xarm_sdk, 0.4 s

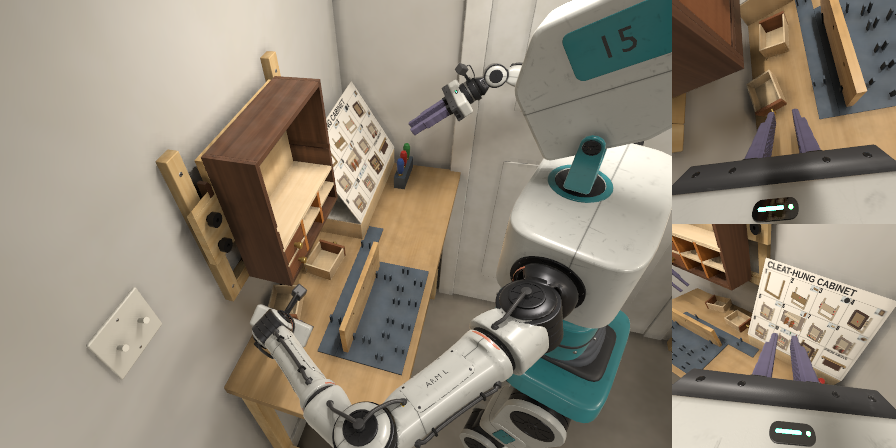R 567 -305 309, 66 54 -53, 63 -77 0, 24. L 540 344 122, 39 -42 -82, -91 -28 -29, 32. Base. Camera 13 678 1040, 49 -51 -70, -79 -60 -11
right.set_servo_cartesian([566.8, -305.3, 308.9, 179.8, -58.0, 39.5])
right.set_gripper_position(159)
left.set_servo_cartesian([539.7, 344.1, 121.9, -160.2, -29.7, -83.3])
left.set_gripper_position(210)
base.move(0.0, 0.0, 0.0)

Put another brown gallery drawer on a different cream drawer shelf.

right.set_servo_cartesian([567.0, -305.3, 308.7, 179.9, -58.0, 39.4])
left.set_servo_cartesian([587.5, 360.8, 63.5, -175.7, -42.7, -62.8])
base.move(0.1, 0.0, 0.0)
